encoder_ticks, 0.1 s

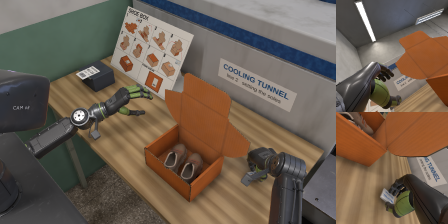R joints 58 33 -50 72 73 -60 -41, 626 -180 23, 20 -5 -98, 49 87 5, 24, tips 15 27 124, 21 66 125, 4 66 126, -12 62 121, -28 64 109. L joints -4 35 1 115 104 -12 -63, 515 234 135, 81 -40 -42, -38 17 -91, 55, tips 15 -12 124, 21 -82 126, 5 -81 125, -13 -81 122, -28 -84 110. Torso joints 373. Base. Camera 49 -343 770, 53 52 -67, 70 -71 0
2704,2426,1480,2862,2881,1361,1584,24,15,27,124,21,66,125,4,66,126,-12,62,121,-28,64,109,2006,2445,2059,3359,3228,1908,1331,55,15,-12,124,21,-82,126,5,-81,125,-13,-81,122,-28,-84,110,373,0,0,2048

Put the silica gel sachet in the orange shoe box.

2713,2430,1483,2872,2882,1347,1595,8,15,33,123,21,61,124,4,60,124,-12,60,121,-28,63,109,2005,2445,2059,3360,3228,1907,1331,55,16,-11,124,21,-82,126,5,-82,126,-13,-82,122,-27,-84,109,373,0,0,2048
